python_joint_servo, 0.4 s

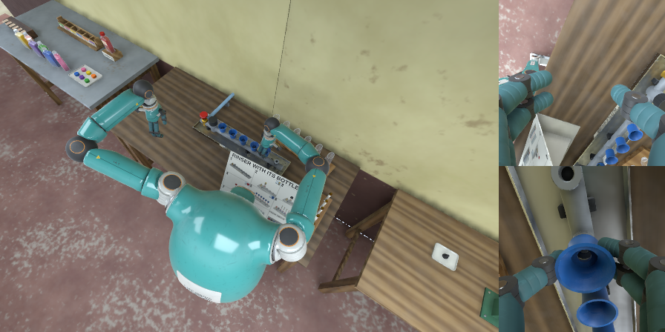R joints 98 26 -81 70 -87 80 84, 520 18 97, -1 2 -100, -94 34 1, 27, tips 0 -22 145, 12 23 146, -12 23 146. L joints 87 122 -61 114 -64 97 32, 299 470 315, 0 0 -100, 97 24 0, 56, tips 0 37 145, 12 -36 147, -12 -36 147. Torso joints 470. Base. Camera -178 -160 1219, 45 18 -88, 41 -91 3
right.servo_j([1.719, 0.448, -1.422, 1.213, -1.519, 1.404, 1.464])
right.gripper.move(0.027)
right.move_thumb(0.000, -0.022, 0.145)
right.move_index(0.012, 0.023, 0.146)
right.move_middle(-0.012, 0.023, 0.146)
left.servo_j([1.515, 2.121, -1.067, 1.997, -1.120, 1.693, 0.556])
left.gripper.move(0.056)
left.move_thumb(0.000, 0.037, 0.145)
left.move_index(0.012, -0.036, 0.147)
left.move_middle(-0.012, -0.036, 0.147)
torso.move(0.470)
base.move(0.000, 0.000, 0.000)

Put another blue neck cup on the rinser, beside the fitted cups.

right.servo_j([1.698, 0.433, -1.434, 1.202, -1.534, 1.384, 1.463])
right.gripper.move(0.013)
right.move_thumb(0.000, -0.012, 0.142)
right.move_index(0.012, 0.015, 0.144)
right.move_middle(-0.012, 0.014, 0.144)
left.servo_j([1.515, 2.121, -1.068, 1.996, -1.120, 1.693, 0.555])
left.move_index(0.012, -0.036, 0.146)
left.move_middle(-0.012, -0.036, 0.146)
